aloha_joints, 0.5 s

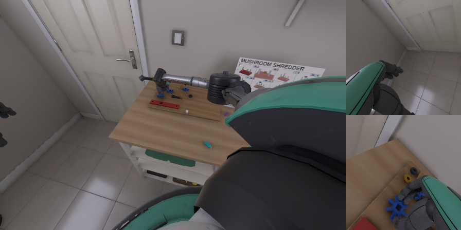R joints 68 41 -77 58 -139 60 -110, 645 -384 29, 0 0 -100, 77 -64 0, 33, tips 14 19 124, 24 67 126, 6 67 125, -10 40 64, -22 39 58. L joints 53 41 -30 118 44 -104 42, 486 189 279, 0 0 -100, -100 0 0, 96, tips 15 12 123, 21 -106 124, 4 -106 125, -13 -107 122, -28 -104 102. Torso joints 352. Base. Head -37 46. Camera 79 -48 529, 53 -42 -74, -60 -80 2
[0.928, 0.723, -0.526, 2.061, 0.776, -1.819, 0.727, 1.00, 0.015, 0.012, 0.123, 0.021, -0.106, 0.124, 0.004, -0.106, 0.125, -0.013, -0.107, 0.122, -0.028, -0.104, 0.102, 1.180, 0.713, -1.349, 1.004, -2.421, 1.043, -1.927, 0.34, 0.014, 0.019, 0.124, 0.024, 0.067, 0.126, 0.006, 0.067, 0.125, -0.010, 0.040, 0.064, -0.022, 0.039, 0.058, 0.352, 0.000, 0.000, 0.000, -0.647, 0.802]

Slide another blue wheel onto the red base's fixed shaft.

[0.928, 0.723, -0.527, 2.060, 0.775, -1.819, 0.726, 1.00, 0.015, 0.012, 0.123, 0.021, -0.106, 0.124, 0.004, -0.106, 0.125, -0.013, -0.107, 0.122, -0.028, -0.104, 0.102, 1.228, 0.977, -1.316, 1.398, -2.319, 1.110, -2.078, 0.18, 0.015, 0.024, 0.124, 0.023, 0.063, 0.125, 0.006, 0.066, 0.125, -0.010, 0.040, 0.062, -0.021, 0.040, 0.056, 0.352, 0.000, 0.000, 0.000, -0.649, 0.800]
